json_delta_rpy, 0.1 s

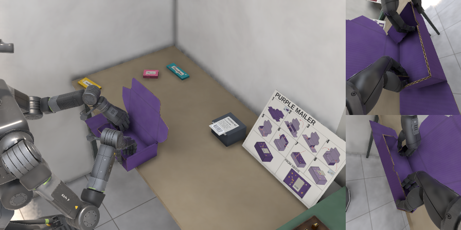R 419 -93 826, 0 -10 -100, 71 70 -7, 44, tips 15 18 125, 21 75 125, 4 77 125, -13 76 122, -27 76 109. L 495 86 804, 26 10 -96, -44 90 -2, 6, tips 15 -32 125, 21 -54 124, 5 -54 124, -12 -52 121, -27 -54 109. Base. Camera -49 -1238 2166, 40 63 -67, 84 -54 0

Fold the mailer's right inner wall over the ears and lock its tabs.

{"right": {"position": {"x": -0.5, "y": 0.0, "z": 0.5}, "rotation": {"roll": 0.0, "pitch": -0.2, "yaw": 0.1}, "grip": 0.43}, "left": {"grip": 0.10, "thumb": {"thumb_x": -0.1, "thumb_y": 1.1, "thumb_z": -0.8}}}
